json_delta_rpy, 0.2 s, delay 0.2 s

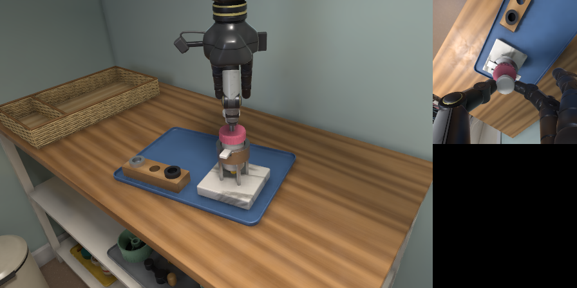R 685 -104 207, 1 0 -100, 64 -77 1, 27, tips 0 -25 174, 30 95 176, 0 25 176, -30 94 176. Base. Camera 286 356 504, 60 -61 -53, -74 -67 -6

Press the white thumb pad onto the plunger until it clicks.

{"arm": {"position": {"x": 0.1, "y": 0.0, "z": 5.7}, "grip": 0.17, "thumb": {"thumb_x": 0.0, "thumb_y": -18.4, "thumb_z": 6.2}, "middle": {"middle_x": 0.0, "middle_y": 28.0, "middle_z": 12.2}}}
